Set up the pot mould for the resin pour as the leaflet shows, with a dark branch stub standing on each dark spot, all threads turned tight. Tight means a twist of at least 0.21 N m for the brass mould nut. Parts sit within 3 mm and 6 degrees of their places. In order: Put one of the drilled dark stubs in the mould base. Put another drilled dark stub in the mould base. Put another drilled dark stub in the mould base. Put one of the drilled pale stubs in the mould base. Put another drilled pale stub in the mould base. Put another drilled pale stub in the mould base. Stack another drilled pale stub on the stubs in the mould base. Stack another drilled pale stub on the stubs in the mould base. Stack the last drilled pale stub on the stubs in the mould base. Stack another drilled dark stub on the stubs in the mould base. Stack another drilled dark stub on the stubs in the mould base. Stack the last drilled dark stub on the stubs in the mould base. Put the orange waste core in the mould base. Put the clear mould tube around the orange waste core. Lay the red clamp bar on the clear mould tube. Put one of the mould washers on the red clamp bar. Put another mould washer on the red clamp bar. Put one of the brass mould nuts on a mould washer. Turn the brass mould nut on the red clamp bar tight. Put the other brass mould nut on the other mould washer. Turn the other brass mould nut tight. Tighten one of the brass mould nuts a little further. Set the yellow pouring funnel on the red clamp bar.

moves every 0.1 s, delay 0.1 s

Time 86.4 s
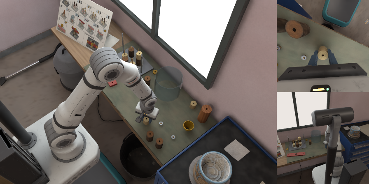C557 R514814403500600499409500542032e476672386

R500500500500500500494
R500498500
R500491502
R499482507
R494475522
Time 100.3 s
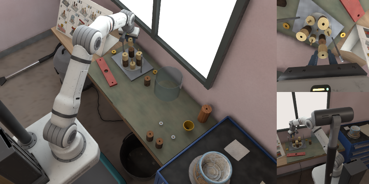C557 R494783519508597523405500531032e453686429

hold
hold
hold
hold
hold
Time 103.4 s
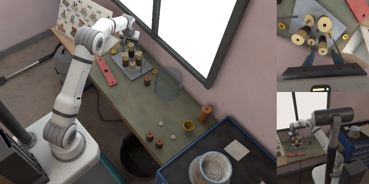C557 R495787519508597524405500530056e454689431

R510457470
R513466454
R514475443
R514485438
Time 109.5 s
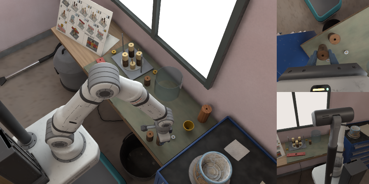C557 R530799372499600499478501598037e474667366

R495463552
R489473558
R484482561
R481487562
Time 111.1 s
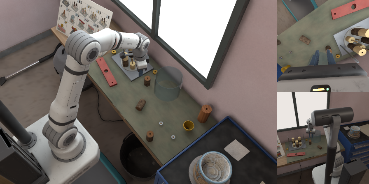C557 R506778456500600498478502598025e455667400

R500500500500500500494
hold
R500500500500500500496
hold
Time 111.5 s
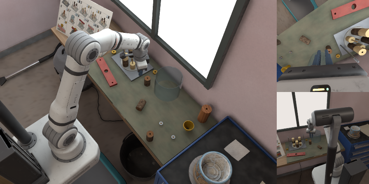C557 R506778456500600499479501598013e455667400

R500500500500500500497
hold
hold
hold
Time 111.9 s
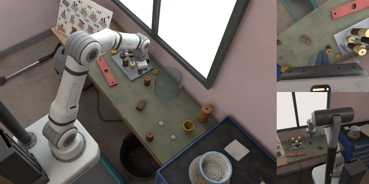C557 R506778456500600499479501598001e455667400

R500501494499494503540
R499506487497488507540
R497519475493479513540
R495533465489471516539
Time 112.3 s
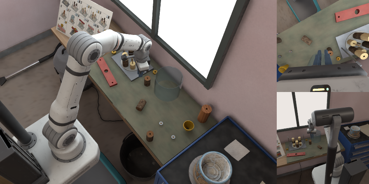C557 R506780452494600496468502595015e457667400

R495543458485465518500
R496545456483463517500
R501539461483466514500
R506530467485471510500
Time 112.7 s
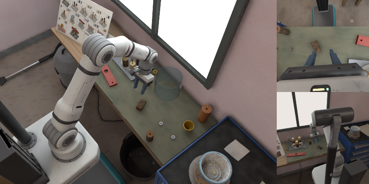C557 R504794438479594473432506573046e467676406

R510519477489480506500
R510512486493487504500
R507505494
R503502497499498500500
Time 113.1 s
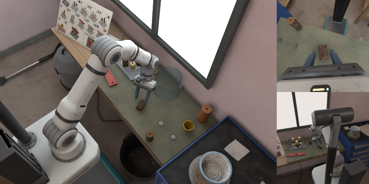C557 R508803428481586452412507548049e474685412

hold
hold
hold
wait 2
R499512501499500500500
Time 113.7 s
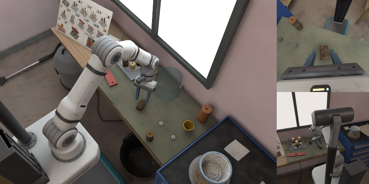C557 R508804427481585451411507546049e474685413

R500524501
R500530501
R500525501
R499516500
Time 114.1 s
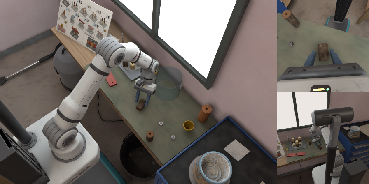C557 R508812428481585450411507546049e477690416

R500509500
hold
hold
hold
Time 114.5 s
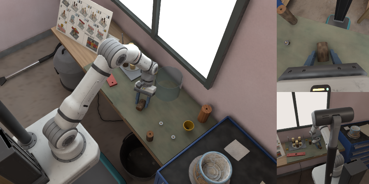C557 R508816428481585450411507546049e478693417

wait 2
R500500500500500500460
R500500500500500500460
R500500500500500500460
R500500500500500500460
R500500500500500500490
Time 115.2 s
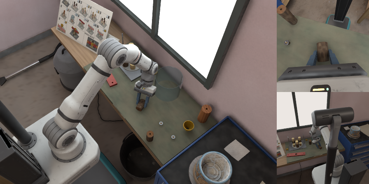C557 R508816428481585450411507546037e478693417

R500500500500500500490
R500496500500500500490
R500489500
R499480500504496499500
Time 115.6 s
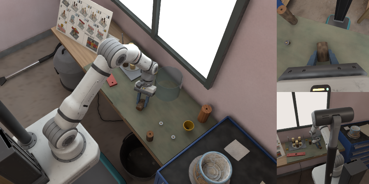C557 R508815428481585450411507546037e478693417

R498474501510487496500
R498472502517479494500
R497475503523473494500
R498481504526471496500
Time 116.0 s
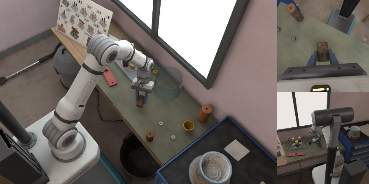C557 R508805429495593463404506528037e471681411

R497487504527471498500
R497491504525475500500
R497495503521479501500
R499497503518482502500
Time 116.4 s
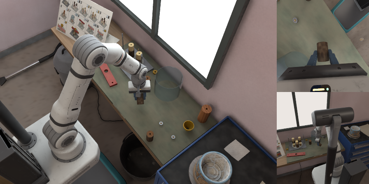C557 R506801430505600494400504497037e462668397

R499498502515484503500
R498497502514485504500
R497498502514484506500
R497498503516482507500
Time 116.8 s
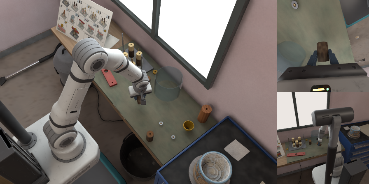C557 R505800431499599517403504475037e463666390

R497497503519480509500
R496498503521476512500
R495502504523473516500
R495509504523471520500
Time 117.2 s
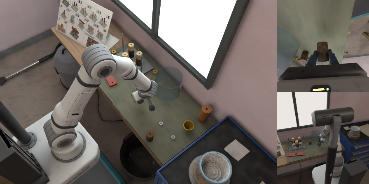C557 R504799432475588540416501446037e470669386

R494513503522470522500
R494516502519472522500
R494517501516476521500
R496517500510482516500
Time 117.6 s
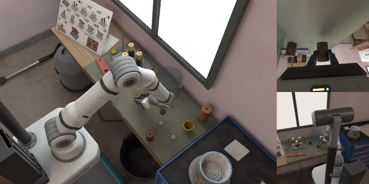C557 R502804434435562545443499418037e491686389

R498515500505491508500
R498509500
hold
hold
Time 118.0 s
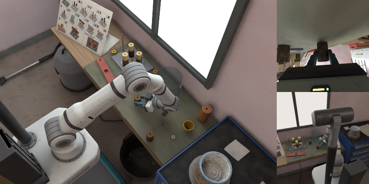C557 R501809434424551541453500412037e500700392

R500500500
R500500500
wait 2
R500501500
R500502500
R500504500
